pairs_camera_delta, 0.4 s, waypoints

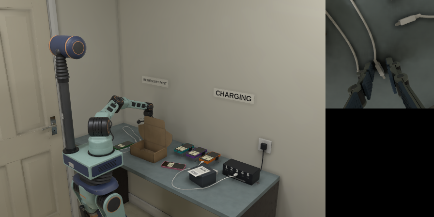R -91 251 2341, 9 95 31, -34 -26 90, 26. Base. Camera 938, -1 -96 -29

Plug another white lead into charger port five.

position x=+0 y=+0 z=+0 rotation rx=+0.1 ry=+0.0 rz=+0.0 grip=-26
